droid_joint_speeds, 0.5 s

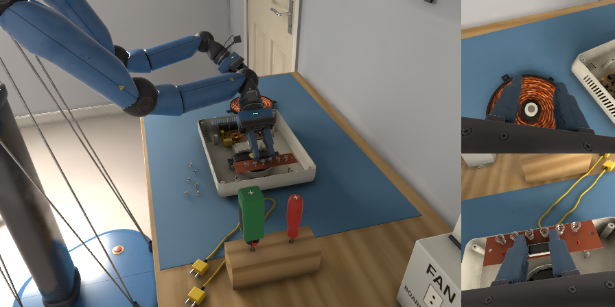R joints -18 31 57 -53 -105 -78, 590 -230 96, -1 -82 -57, -100 0 1, 31. L joints 12 18 80 45 -63 122, 682 202 102, 65 -50 -57, -61 -79 0, 45. Torso joints 715. Base. Camera 322 -1040 690, 18 80 -57, 97 -24 -3

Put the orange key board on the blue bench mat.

[-0.30, -0.51, 0.82, -0.07, 0.11, -0.46, 1.00, 0.00, 0.00, -0.01, 0.00, 0.00, 0.00, 0.53, 0.000, 0.000, 0.000, 0.000]
